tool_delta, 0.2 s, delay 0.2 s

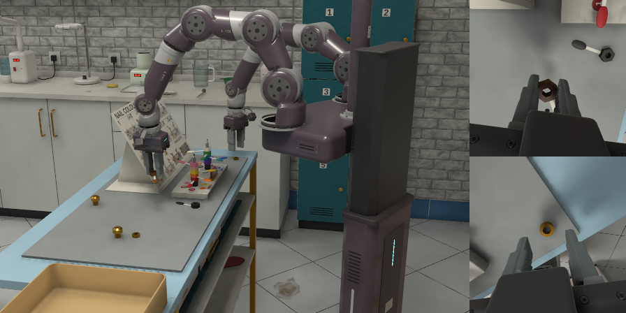R 0 636 2091, 0 100 1, 61 0 79, 44. L -245 569 1626, 4 99 15, 93 2 -37, 23. Base. Camera 698, 0 31 95, 100 1 0

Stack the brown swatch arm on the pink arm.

R500500500500500500500 L596535486483502592494 B500500500
